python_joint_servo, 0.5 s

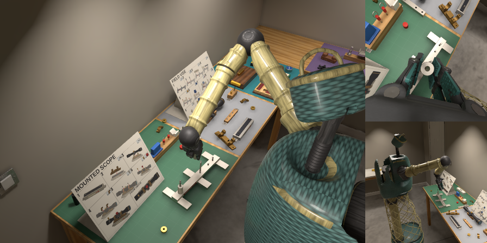R joints 116 37 44 131 81 81 -14, 552 -230 199, 9 -44 -89, -98 -21 1, 24. Torso joints 832. Base. Camera 46 705 1347, 39 -63 -66, -85 -53 1
arm.servo_j([2.029, 0.646, 0.769, 2.285, 1.407, 1.411, -0.237])
arm.gripper.move(0.024)
torso.move(0.832)
base.move(0.000, 0.000, 0.000)

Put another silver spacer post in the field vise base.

arm.servo_j([2.007, 0.674, 0.729, 2.298, 1.388, 1.438, -0.131])
arm.gripper.move(0.000)
